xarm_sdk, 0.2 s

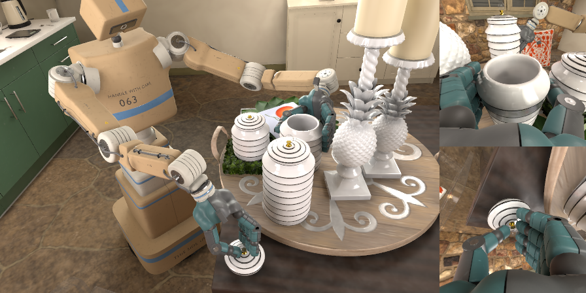R 849 -79 72, 48 18 -86, 14 95 28, 11, tips 0 -19 178, 43 18 183, 14 18 183, -14 18 183, -43 18 182. L 707 324 174, 36 -90 -27, -93 -37 0, 137, tips 0 84 180, 43 -79 183, 14 -79 183, -14 -79 183, -43 -79 183. Camera 1268 -374 802, -67 43 -60, 60 79 -10
right.set_servo_cartesian([849.4, -79.0, 71.9, 162.0, 25.7, 163.5])
right.set_gripper_position(59)
right.move_thumb(0.0, -18.9, 178.3)
right.move_index(42.7, 17.7, 182.5)
right.move_middle(14.2, 17.8, 182.5)
right.move_ring(-14.2, 17.7, 182.5)
right.move_little(-42.7, 17.7, 182.5)
left.set_servo_cartesian([707.2, 323.7, 173.9, -179.1, -74.5, -69.2])
left.set_gripper_position(744)
left.move_thumb(0.0, 83.5, 179.7)
left.move_index(42.7, -79.1, 183.2)
left.move_middle(14.2, -79.1, 183.2)
left.move_ring(-14.2, -79.1, 183.2)
left.move_little(-42.7, -79.0, 183.2)

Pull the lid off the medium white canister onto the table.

right.set_servo_cartesian([848.9, -79.7, 70.5, 162.1, 25.3, 163.5])
right.set_gripper_position(68)
right.move_thumb(0.0, -20.4, 178.3)
right.move_index(42.7, 18.1, 182.5)
right.move_middle(14.2, 18.1, 182.5)
right.move_ring(-14.2, 18.1, 182.5)
right.move_little(-42.7, 18.0, 182.4)
left.set_servo_cartesian([707.6, 324.1, 172.3, -179.5, -74.5, -68.8])
left.set_gripper_position(751)
left.move_thumb(0.0, 84.6, 179.7)
left.move_index(42.7, -79.5, 183.4)
left.move_middle(14.2, -79.6, 183.3)
left.move_ring(-14.2, -79.6, 183.4)
left.move_little(-42.7, -79.5, 183.4)
